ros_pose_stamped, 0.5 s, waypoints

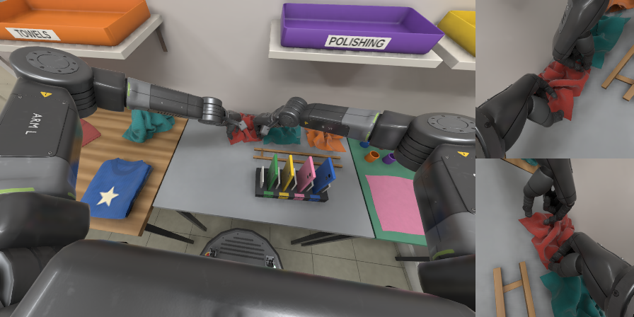R 559 -17 16, 0 0 -100, 67 74 0, 0, tips 14 38 125, 17 51 126, 6 45 63, -10 43 56, -22 42 51. L 544 93 34, 0 0 -100, -93 36 0, 19, tips 15 -23 124, 15 -70 125, 6 -44 73, -10 -41 65, -21 -39 60. Base. Head 8 54. Camera 98 10 555, 52 8 -85, 14 -99 -1
right_pose: {position: {x: 0.5592, y: -0.0167, z: 0.0164}, orientation: {x: 0.360, y: 0.933, z: -0.001, w: 0.001}}
right_gripper: {position: 0.0000}
right_thumb: {thumb_x: 0.0138, thumb_y: 0.0382, thumb_z: 0.1253}
right_index: {index_x: 0.0166, index_y: 0.0513, index_z: 0.1255}
right_middle: {middle_x: 0.0063, middle_y: 0.0447, middle_z: 0.0626}
right_ring: {ring_x: -0.0104, ring_y: 0.0427, ring_z: 0.0559}
right_little: {little_x: -0.0219, little_y: 0.0419, little_z: 0.0509}
left_pose: {position: {x: 0.5436, y: 0.0933, z: 0.0345}, orientation: {x: 0.564, y: -0.826, z: 0.002, w: 0.000}}
left_gripper: {position: 0.0186}
left_thumb: {thumb_x: 0.0151, thumb_y: -0.0235, thumb_z: 0.1241}
left_index: {index_x: 0.0150, index_y: -0.0701, index_z: 0.1253}
left_middle: {middle_x: 0.0063, middle_y: -0.0440, middle_z: 0.0734}
left_ring: {ring_x: -0.0096, ring_y: -0.0409, ring_z: 0.0647}
left_little: {little_x: -0.0214, little_y: -0.0392, little_z: 0.0598}
base: {forward: 0.0000, left: 0.0000, turn_left: 0.000}
head: {pan: 0.139, tilt: 0.943}

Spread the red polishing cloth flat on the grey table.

right_pose: {position: {x: 0.5591, y: -0.0176, z: 0.0137}, orientation: {x: 0.360, y: 0.933, z: -0.001, w: 0.000}}
right_thumb: {thumb_x: 0.0159, thumb_y: 0.0554, thumb_z: 0.1191}
right_index: {index_x: 0.0200, index_y: 0.0332, index_z: 0.1183}
right_middle: {middle_x: 0.0063, middle_y: 0.0447, middle_z: 0.0625}
right_ring: {ring_x: -0.0106, ring_y: 0.0431, ring_z: 0.0557}
right_little: {little_x: -0.0215, little_y: 0.0419, little_z: 0.0508}
left_pose: {position: {x: 0.5381, y: 0.0926, z: 0.0223}, orientation: {x: 0.601, y: -0.799, z: 0.013, w: -0.011}}
left_gripper: {position: 0.0184}
left_thumb: {thumb_x: 0.0150, thumb_y: -0.0234, thumb_z: 0.1241}
left_index: {index_x: 0.0155, index_y: -0.0702, index_z: 0.1252}
left_middle: {middle_x: 0.0063, middle_y: -0.0435, middle_z: 0.0737}
left_ring: {ring_x: -0.0096, ring_y: -0.0399, ring_z: 0.0660}
left_little: {little_x: -0.0212, little_y: -0.0392, little_z: 0.0599}
head: {pan: 0.139, tilt: 0.942}
